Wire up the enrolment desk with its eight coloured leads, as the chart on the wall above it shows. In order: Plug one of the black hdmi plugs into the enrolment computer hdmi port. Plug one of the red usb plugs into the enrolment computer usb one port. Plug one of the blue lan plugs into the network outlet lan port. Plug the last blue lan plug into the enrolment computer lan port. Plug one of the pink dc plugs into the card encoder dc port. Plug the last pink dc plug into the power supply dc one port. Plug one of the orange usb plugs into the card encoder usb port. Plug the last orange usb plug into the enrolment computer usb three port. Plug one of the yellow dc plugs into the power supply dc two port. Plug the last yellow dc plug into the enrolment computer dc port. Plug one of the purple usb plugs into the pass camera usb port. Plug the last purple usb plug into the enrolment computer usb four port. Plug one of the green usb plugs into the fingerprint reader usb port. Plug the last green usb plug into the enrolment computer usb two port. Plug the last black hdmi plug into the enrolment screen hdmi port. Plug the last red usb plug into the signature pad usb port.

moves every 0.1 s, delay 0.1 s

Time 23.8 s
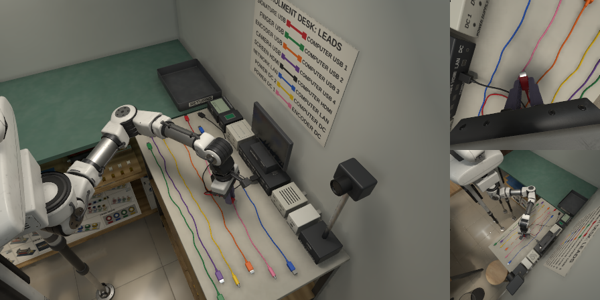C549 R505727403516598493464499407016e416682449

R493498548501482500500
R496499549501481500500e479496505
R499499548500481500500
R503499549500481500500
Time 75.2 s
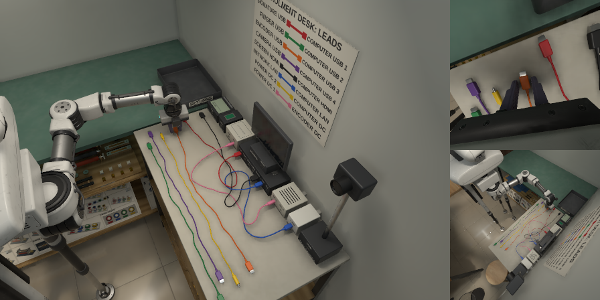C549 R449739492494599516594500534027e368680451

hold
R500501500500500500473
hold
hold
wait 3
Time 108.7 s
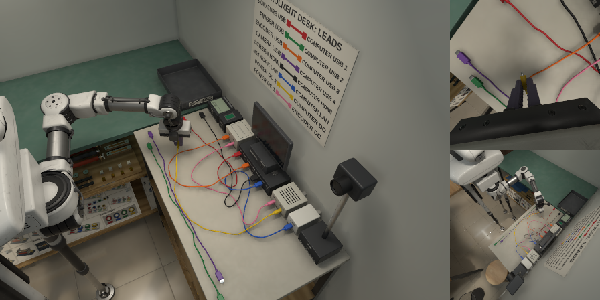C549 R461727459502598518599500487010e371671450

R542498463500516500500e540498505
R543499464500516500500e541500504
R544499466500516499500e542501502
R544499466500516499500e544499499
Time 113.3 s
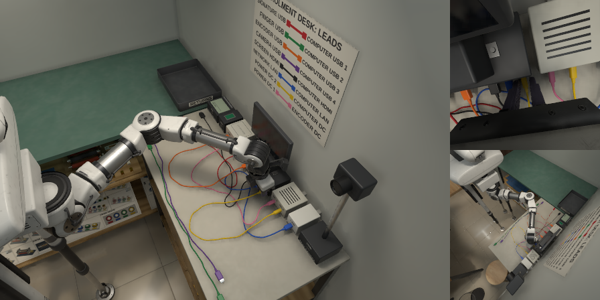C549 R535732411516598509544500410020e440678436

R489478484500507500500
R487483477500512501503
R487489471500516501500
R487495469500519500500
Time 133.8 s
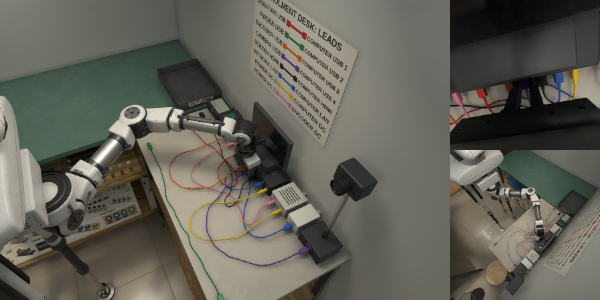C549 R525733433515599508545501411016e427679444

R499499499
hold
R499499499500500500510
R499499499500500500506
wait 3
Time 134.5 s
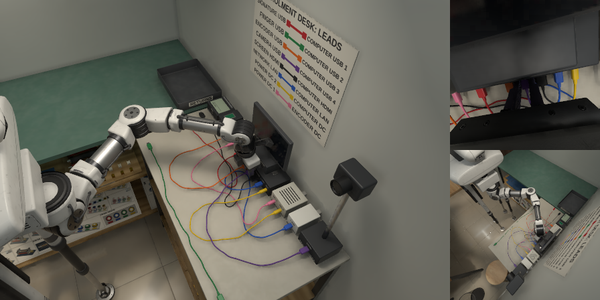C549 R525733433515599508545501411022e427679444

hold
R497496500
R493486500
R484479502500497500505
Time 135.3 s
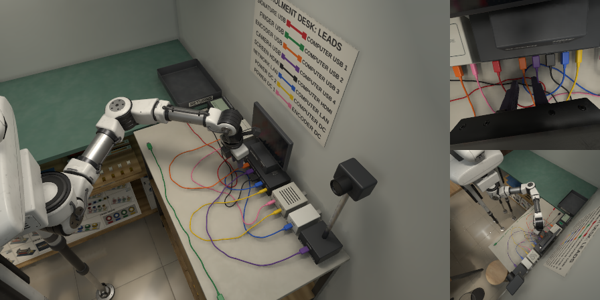C549 R511723436514598510556501417027e417674447

R457499518500481501500
R457500517500480500500
R457501517500480500500e461496504
R457501517500481500500e461495502
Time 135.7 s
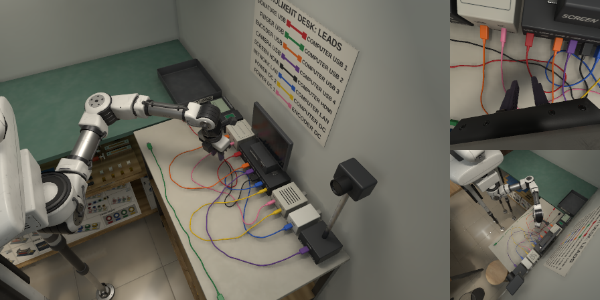C549 R493723444511598514578500437027e400672451

R457500516500481501500e462495500
R457500516499481501500e462496498
R456500515499480500500
R456500515500480500500
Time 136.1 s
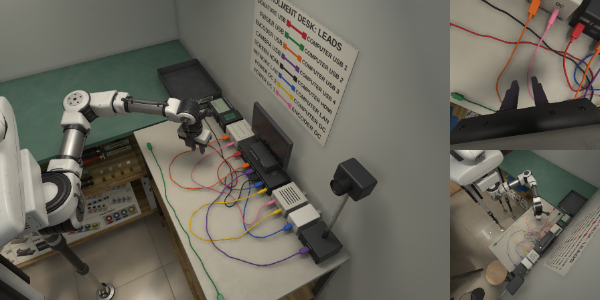C549 R474723451506599516592500462027e383670451

R456500515500481501500
R457501516500481501500
R457502516500481500500e465498490
R456504515500481500500e464497488
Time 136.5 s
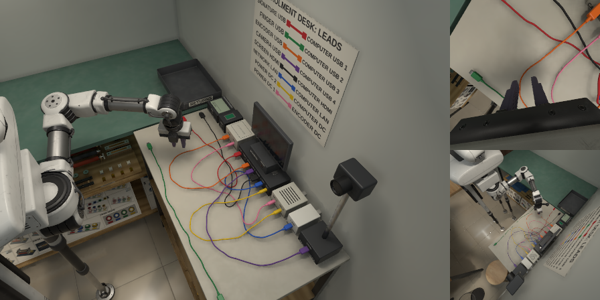C549 R455724458501598517600500490027e366670449

R456506514500481500500e465500487
R457507515500480500500e467501486
R458508515500480500500
R463508513500481501500
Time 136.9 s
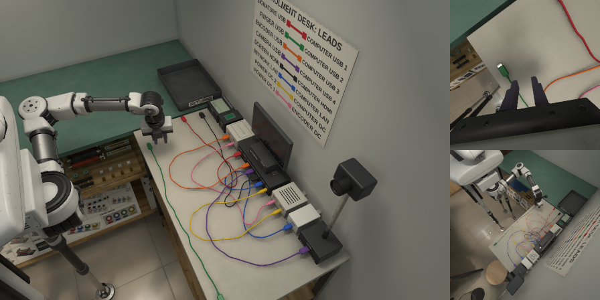C549 R434727466496598517597499524027e347670442

R470507509499482501500
R480504506500486500500
R489502504500491500500
R495501502500495500500
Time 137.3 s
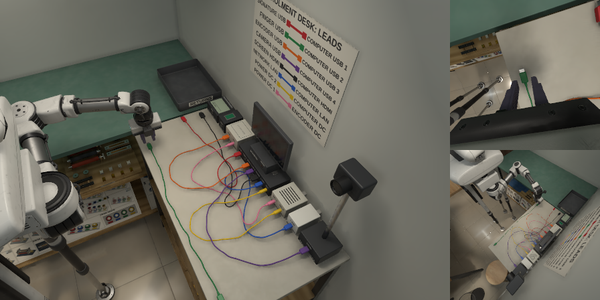C549 R425728469493598516590500543027e341671439

hold
hold
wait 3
R500506499
R501511498
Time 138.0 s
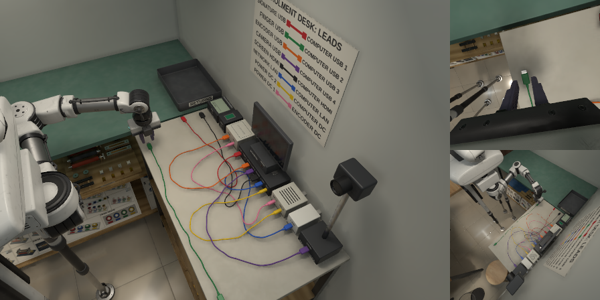C549 R424729469492598516589500545027e341671439

R501514498e501503501
R501514498
R500513499
R500513500500501500500
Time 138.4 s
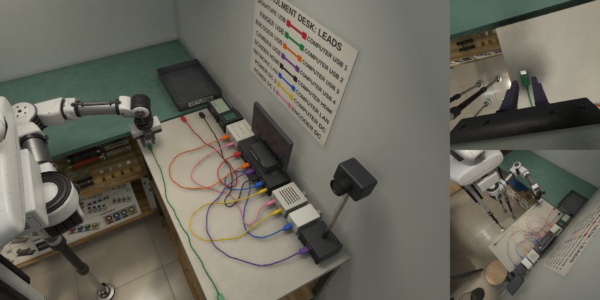C549 R425734468492598516589500545027e341673439

R500510500
R500507499
R500503500
hold
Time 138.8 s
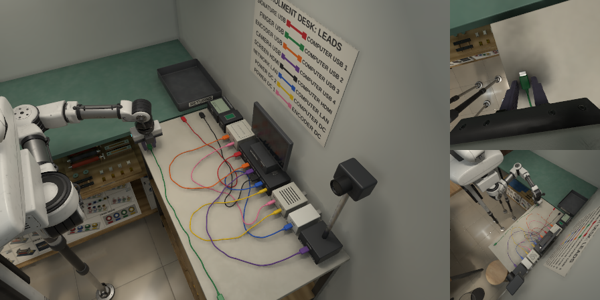C549 R425738468492598516590500544027e341676439

R500501500500500500473
hold
hold
hold
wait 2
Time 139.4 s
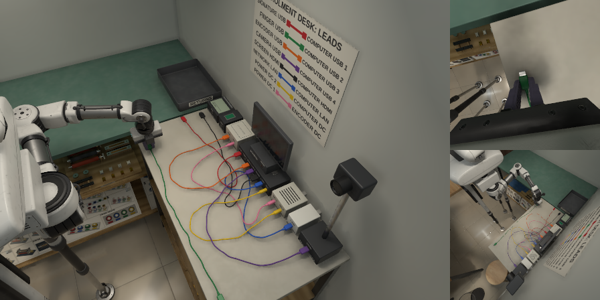C549 R425738468492598516590500544016e341676439

hold
hold
R501491501
R504481502500502500500
R510477504500508500500
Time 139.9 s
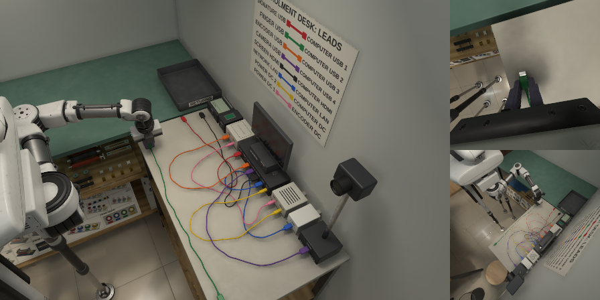C549 R426735468493598516590500543016e342674439

R517479507500513500500e512489505
R523486509500516500500
R527492511500518500500
R529496512500519500500
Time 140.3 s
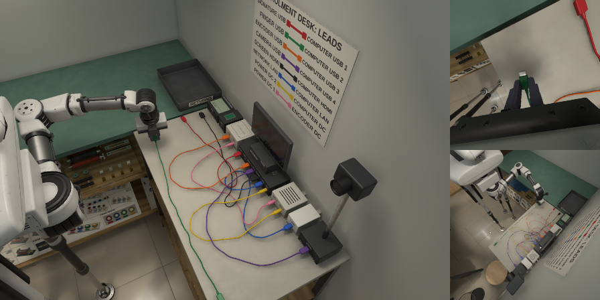C549 R433728471496599517597500525016e346671442

R530498512501519500500
R529498511501519500500e523502510
R529498511500518500500e521499508
R529498511500518499500
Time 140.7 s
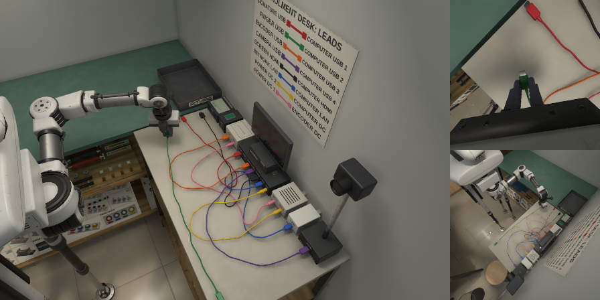C549 R448727477501599517600501493016e359673447

R529498511500519499500
R529498511501519500500
R529499511501519500500
R529499510500519500500e525503506
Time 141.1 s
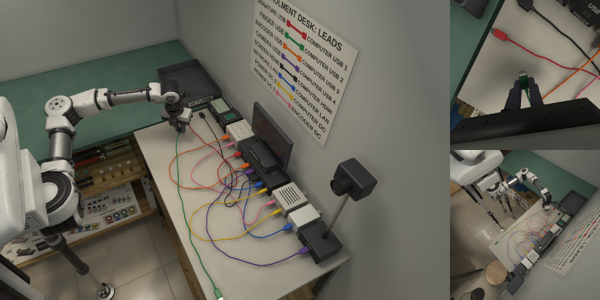C549 R460727481505599516594501465016e369675451

R529499511500519499500e525501505
R529499511501518499500e524501504
R529499510501518500500
R530499510501519500500
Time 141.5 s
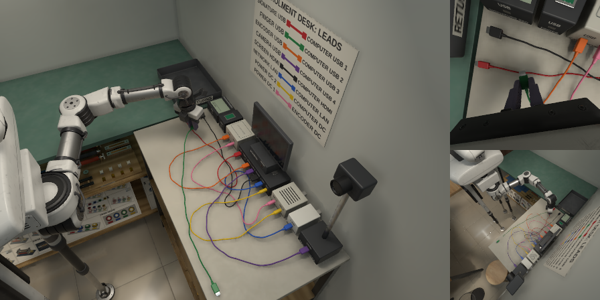C549 R473726486510599514580500441016e380676452

R529500510500519499500
R527505510500519499500
R525510510501519500500
R520515508501518500500e519508500
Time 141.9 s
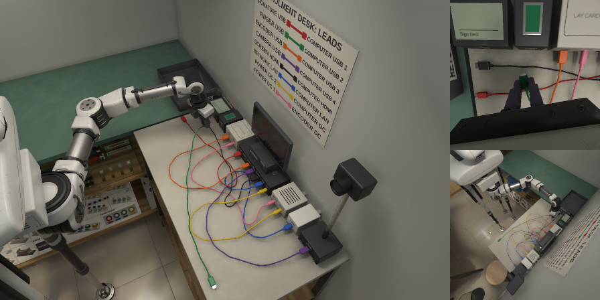C549 R485728490514599510560500420016e392680453

R513517505501516500500e512508500
R506513502500511500500e505508500
R502507501500506500500e501505500
R501502500e500502500
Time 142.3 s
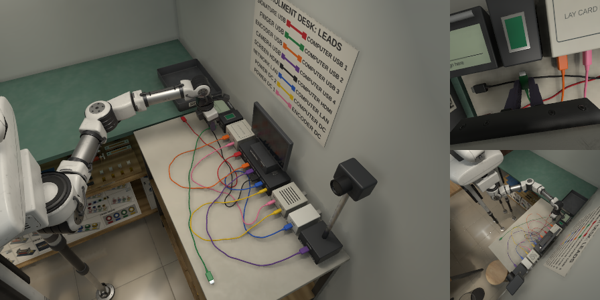C549 R488734491515599508546500411016e396682453

R500501500500501500500
hold
hold
R500500500
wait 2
R503500498
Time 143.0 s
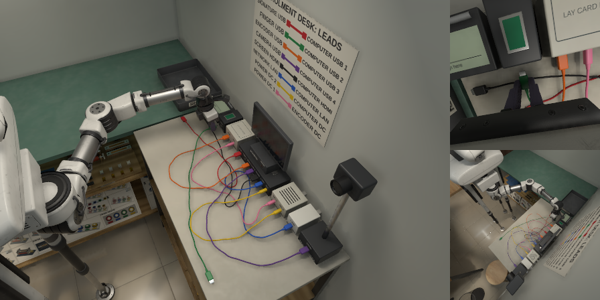C549 R489734491516598508544500410016e396683453

R506500497
R508500499
R508500502
R507500503
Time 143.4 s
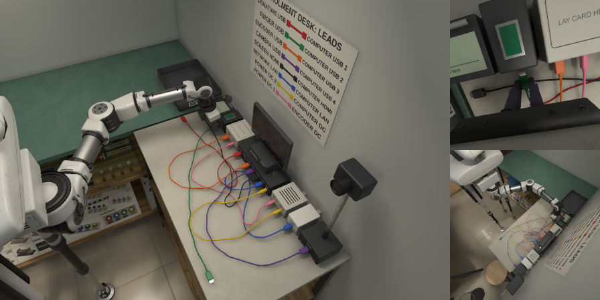C549 R492734491515599508544500410016e399683453

R506500503
R506500503
R507500503
R508500504
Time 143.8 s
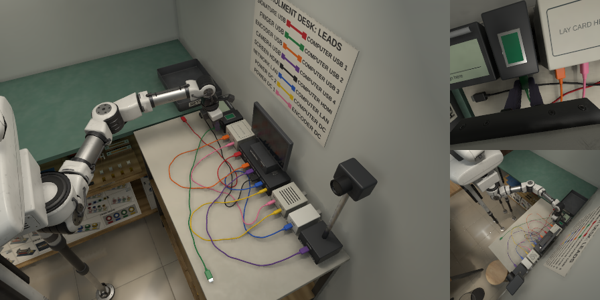C549 R493734492515599507544500410016e402683452

R509500504
R508500504
hold
R503501501
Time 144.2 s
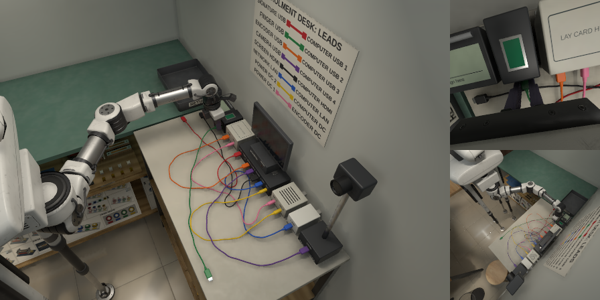C549 R494734492514599507545500410016e404683452

R500501499e493498501
Re496498501
R500500499
hold
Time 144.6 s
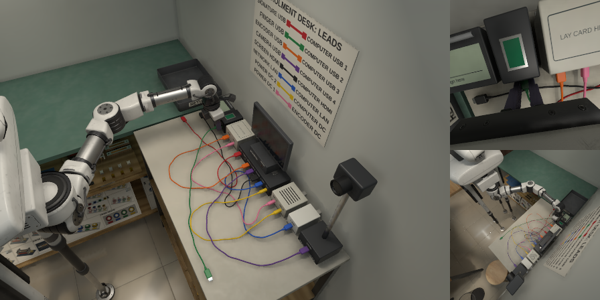C549 R494734492515598508545500411016e402683452

hold
R500500499500500500510
hold
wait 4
R498495499
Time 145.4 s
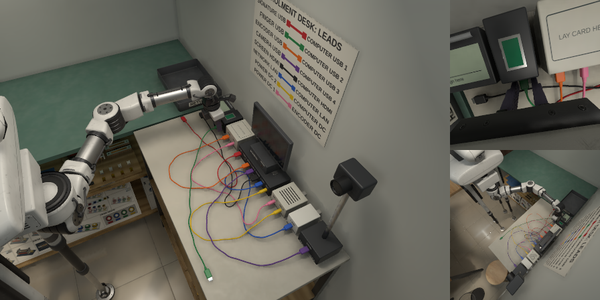C549 R494734492515598508545500410026e402683452

R496486496
R495478486500502500500
R496474473500506500500e487485500
R497480462499510500500e485487500
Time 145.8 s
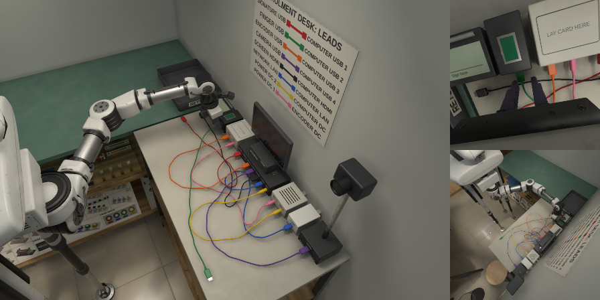C549 R493726486516598508541500409026e398679452

R499490453499513500500e488494501
R501497449500514500500e489499501
R503500446500515500500e492499500
R503501446499516500500
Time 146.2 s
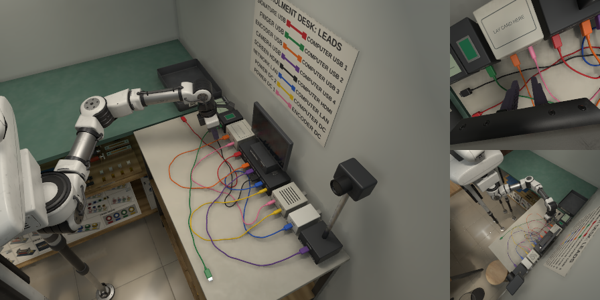C549 R492723468517598505525501403026e394677453

R502501447499516501500
R501500447499515501500
R501500446499515500500e503499500
R500501446499516500500e504499500
